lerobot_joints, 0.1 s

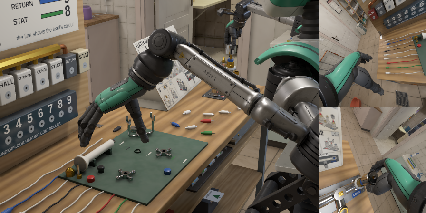R joints 98 74 -83 51 68 -64 29, 513 -721 187, 0 0 -100, 65 -76 0, 40, tips 15 18 124, 23 73 125, 6 74 125, -10 42 56, -22 42 51. L joints 101 121 -68 129 83 -82 36, 312 493 274, 1 0 -100, -88 -47 -1, 96, tips 15 12 123, 21 -106 124, 4 -106 125, -13 -107 122, -28 -104 102. Torso joints 269. Base. Camera -152 1139 648, 46 -81 -36, -87 -49 0
{"right_j1.pos": 97.6, "right_j2.pos": 74.0, "right_j3.pos": -83.5, "right_j4.pos": 50.8, "right_j5.pos": 67.5, "right_j6.pos": -63.9, "right_j7.pos": 29.3, "right_grip.pos": 42, "right_thumb_x.pos": 15.2, "right_thumb_y.pos": 18.5, "right_thumb_z.pos": 124.3, "right_index_x.pos": 23.5, "right_index_y.pos": 73.4, "right_index_z.pos": 125.1, "right_middle_x.pos": 6.5, "right_middle_y.pos": 74.1, "right_middle_z.pos": 125.1, "right_ring_x.pos": -10.0, "right_ring_y.pos": 42.3, "right_ring_z.pos": 56.0, "right_little_x.pos": -21.9, "right_little_y.pos": 41.7, "right_little_z.pos": 50.5, "left_j1.pos": 100.9, "left_j2.pos": 121.3, "left_j3.pos": -68.0, "left_j4.pos": 129.5, "left_j5.pos": 82.9, "left_j6.pos": -81.8, "left_j7.pos": 36.2, "left_grip.pos": 100, "left_thumb_x.pos": 15.0, "left_thumb_y.pos": 12.0, "left_thumb_z.pos": 123.1, "left_index_x.pos": 21.1, "left_index_y.pos": -105.7, "left_index_z.pos": 124.2, "left_middle_x.pos": 4.0, "left_middle_y.pos": -106.2, "left_middle_z.pos": 125.3, "left_ring_x.pos": -12.5, "left_ring_y.pos": -106.9, "left_ring_z.pos": 121.5, "left_little_x.pos": -28.1, "left_little_y.pos": -104.4, "left_little_z.pos": 102.2, "t1.pos": 268.5, "forward.pos": 0.0, "left.pos": 0.0, "turn_left.pos": 0.0}

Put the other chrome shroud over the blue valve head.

{"right_j1.pos": 95.4, "right_j2.pos": 74.7, "right_j3.pos": -83.7, "right_j4.pos": 52.0, "right_j5.pos": 68.0, "right_j6.pos": -62.1, "right_j7.pos": 30.6, "right_grip.pos": 27, "right_thumb_x.pos": 16.1, "right_thumb_y.pos": 32.2, "right_thumb_z.pos": 122.1, "right_index_x.pos": 22.6, "right_index_y.pos": 66.9, "right_index_z.pos": 124.0, "right_middle_x.pos": 6.5, "right_middle_y.pos": 66.7, "right_middle_z.pos": 123.5, "right_ring_x.pos": -10.5, "right_ring_y.pos": 41.7, "right_ring_z.pos": 56.7, "right_little_x.pos": -21.5, "right_little_y.pos": 41.7, "right_little_z.pos": 50.5, "left_j1.pos": 100.9, "left_j2.pos": 121.4, "left_j3.pos": -68.0, "left_j4.pos": 129.5, "left_j5.pos": 82.9, "left_j6.pos": -81.7, "left_j7.pos": 36.2, "left_grip.pos": 100, "left_thumb_x.pos": 15.0, "left_thumb_y.pos": 12.0, "left_thumb_z.pos": 123.1, "left_index_x.pos": 21.1, "left_index_y.pos": -105.6, "left_index_z.pos": 124.2, "left_middle_x.pos": 4.0, "left_middle_y.pos": -106.2, "left_middle_z.pos": 125.3, "left_ring_x.pos": -12.5, "left_ring_y.pos": -106.9, "left_ring_z.pos": 121.5, "left_little_x.pos": -28.1, "left_little_y.pos": -104.4, "left_little_z.pos": 102.2, "t1.pos": 268.6, "forward.pos": -0.2, "left.pos": 0.1, "turn_left.pos": 0.0}
